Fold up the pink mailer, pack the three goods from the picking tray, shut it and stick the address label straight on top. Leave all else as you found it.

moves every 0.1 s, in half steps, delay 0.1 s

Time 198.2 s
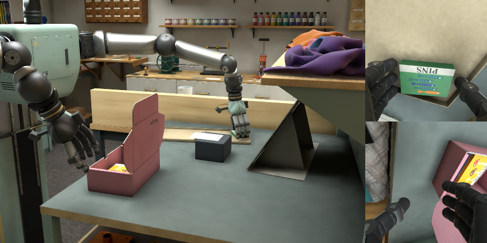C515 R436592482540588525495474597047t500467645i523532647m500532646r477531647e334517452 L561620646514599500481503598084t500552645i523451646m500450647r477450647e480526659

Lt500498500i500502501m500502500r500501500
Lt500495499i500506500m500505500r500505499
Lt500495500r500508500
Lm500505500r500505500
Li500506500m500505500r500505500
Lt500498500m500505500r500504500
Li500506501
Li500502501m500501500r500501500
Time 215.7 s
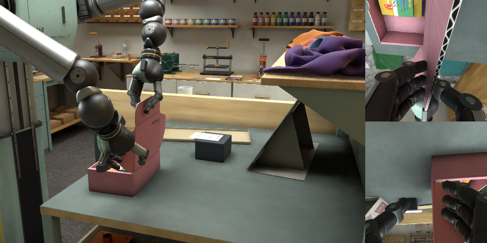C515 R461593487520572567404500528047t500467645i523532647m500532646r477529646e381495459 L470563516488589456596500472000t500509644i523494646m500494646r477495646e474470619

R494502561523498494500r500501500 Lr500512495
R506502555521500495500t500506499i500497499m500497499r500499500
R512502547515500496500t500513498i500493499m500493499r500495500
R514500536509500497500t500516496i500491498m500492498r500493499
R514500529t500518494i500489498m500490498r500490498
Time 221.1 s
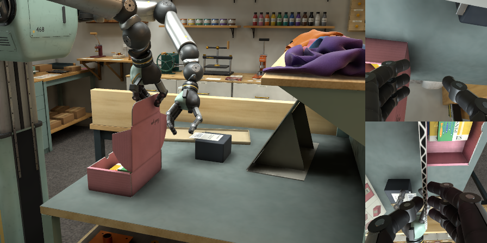C515 R476564534513589544404500527003t500488645i523509647m500509647r477508647e401474473 L498592564482576438596500472048t500533645i523468646m500468646r477468647e478492664

Rt500503499i500496499m500498499r500498499
R497498498t500512493i500491496m500493496r500494496 L497498498
R498500496t500521488i500486494m500488494r500489494 L495498497
Rt500524486i500486494m500486493r500488494
Ri500486494 L497500498
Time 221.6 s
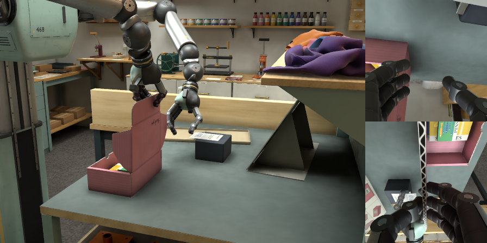C515 R476564534513589544404500528000t500491644i523508646m500506646r477505646e401474472 L498592563482576438596500472048t500533645i523468646m500468646r477468647e479492664

hold
hold
R497502501t500522487 L497498501
R497508501 L494496498
Rt500521488m500487494 L477492491500506500500
R496508499 L458488483498510499500
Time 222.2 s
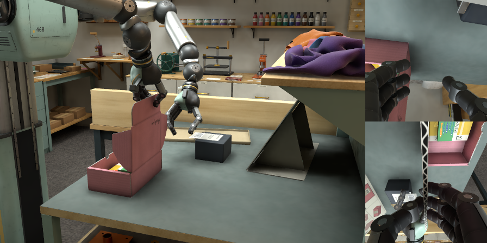C515 R476564534513589544404500528000t500491644i523508646m500506646r477505646e401474472 L497592563481576438596500472048t500533645i523468646m500468646r477469647e479492664

L443490480492508502500
Rt500520489i500487495r500490496 L435496482485504504500
Rm500488494 L437504479481500506500m500501500r500499500
L446504465480500508500t500498500i500501500r500501500
L460504456478500507500t500495500i500505500m500504500r500503500
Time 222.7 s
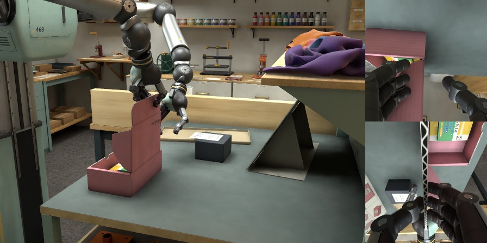C515 R476564534513589544404500528000t500491644i523508646m500506646r477505646e401474472 L482591558476568431594500467048t500533645i523468646m500468646r477472646e477497667

L474504453481500506500m500504500r500503501
L485502458487500505500t500495500i500505500m500504500r500503501
L492500463491500503500t500494500i500505500m500505500r500504501
L496500471t500492500i500508500m500508500r500499500
L500500476498498499500t500490500i500510500m500510500
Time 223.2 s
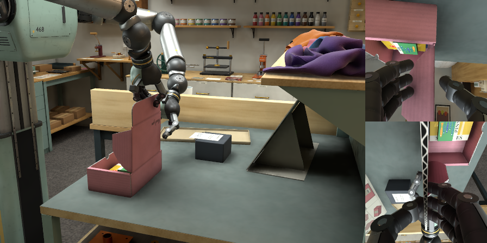C515 R476564534513589544404500528000t500491644i523508646m500506646r477505646e401474472 L477592547472557423594500466035t500527645i523475646m500474646r477476647e477505663

L502500480t500489500i500511500m500511500
L504500483t500499499i500499500m500499500r500503500
L502502489t500499499i500497500m500497500r500505500
L500502493t500496498i500501499m500502499r500510499
L497504493
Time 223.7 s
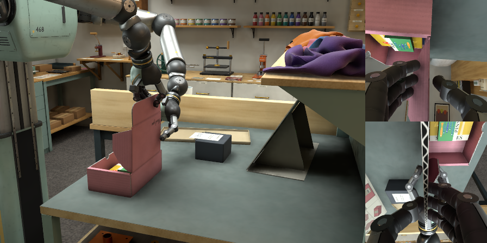C515 R476564534513589544404501528000t500491644i523507646m500506646r477505646e401474472 L478592543473557422594500467023t500519644i523480646m500479646r477476646e478506660

Lt500495499
L497502498r500505500
L498500499t500497500i500502500m500502500r500504500
Lt500496499i500502500m500502500r500505500
Lt500495499i500503500m500503500r500505499
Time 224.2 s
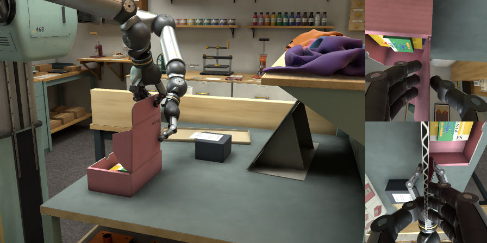C515 R476564534513589544404501528000t500491644i523507646m500506646r477505646e401474472 L478593542473557422594500467012t500514643i523485646m500484646r477483646e478506659

Lt500495498i500504499m500503499r500506498
Lt500494498i500504499m500504499r500506498
Lt500494498i500504499m500504499r500506499
Lt500493498m500504499r500506499
Lt500493497i500504499m500504499
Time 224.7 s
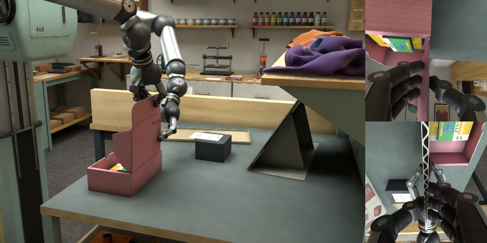C515 R476564534513589544404500528000t500491644i523507646m500506646r477505646e401474472 L478593542473557422594500467005t500510642i523489645m500488645r477487646e478506659

L498500503t500492497i500504499m500504499r500505498
Lt500491496i500505499m500505499r500506498
Lt500490496
Lt500489495i500506498m500505498r500507498
Lt500488495m500506498r500507498
R493506503495502489500e488498489 Lt500487494i500507497r500508497
R487504505488508468500 Lt500486493
R478504507483510450500 Lt500485493i500508497m500507497r500509497
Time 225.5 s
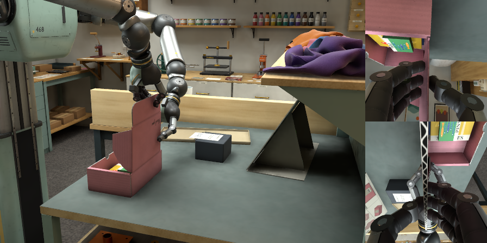C515 R476564534519589541405507529000t500491644i523508647m500506646r477505646e397474469 L478593542473557422594500467003t500509643i523490645m500489645r477488646e478506659

R475508507482506442500 Lm500508497
R477512509482502442500i500487494r500492497 Lt500484492i500509497r500510496
R477516509481500443500e457542471
R479518510481500443500e459556474 Lt500483491i500509496m500509497r500512496
R482520509483500447500m500490496r500495498e461574478 Le502496494
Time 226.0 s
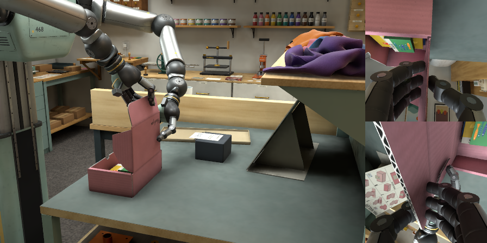C515 R471565535563573526423558527000t500489645i523508646m500505645r477503645e383483460 L478593542473557422594500467002t500508643i523491646m500489645r477488646e478506659

R484522509485500451500e461590483
R488522506485500455500e462610491
R490524508485500458500e461624500 L498500499
R489524505486500464500t500517492i500492497m500494498r500497499e468620512
R489524502490502476500t500505498i500498499m500498499r500499500e481582514
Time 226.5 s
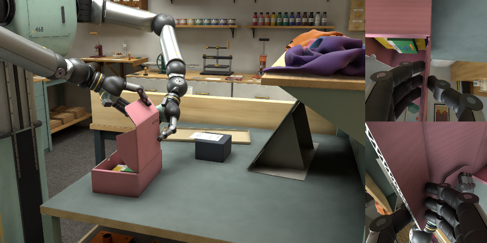C515 R468568537588545518452586517000t500488645i523506646m500504645r477502645e372509458 L478593542473557422594500467002t500508643i523491646m500489646r477488647e478505659

R487522501t500499500i500501500m500501500r500501500e493544510
R484522506e495526507
R480520508t500501499i500503500m500503500r500502500e495522507 Li500510496m500510496r500512495
R472522510t500502499i500503500r500502500e495522507
R468530512t500502498i500505500m500504500r500504500 Lt500485492m500511495r500515493
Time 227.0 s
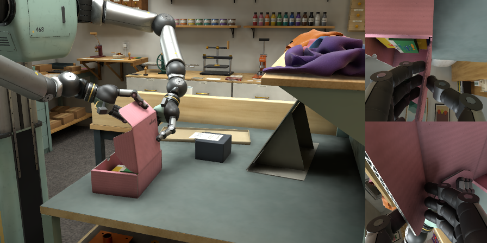C515 R464572537591539516459590514006t500482646i523508646m500506645r477503645e370516459 L477593542472557423594500466001t500507642i523491645m500489646r477486647e478506658

R475542512t500500498i500508501m500509501r500511501
R487552508t500500497i500509501m500511501r500513501
R498552503m500509501 Li500507497r500518493
R504542501t500507496r500507501
R502526501t500510497
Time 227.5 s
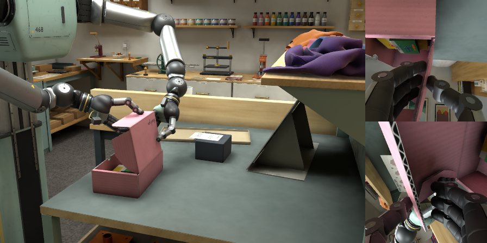C515 R461581538591538516460590514029t500470646i523517647m500517646r477516646e370523462 L477593542473557423594500467001t500507642i523492645m500489646r477485647e478506658

Rt500512497
R496510502t500514496m500501500
Rt500516496
Rt500517496
Rt500518496
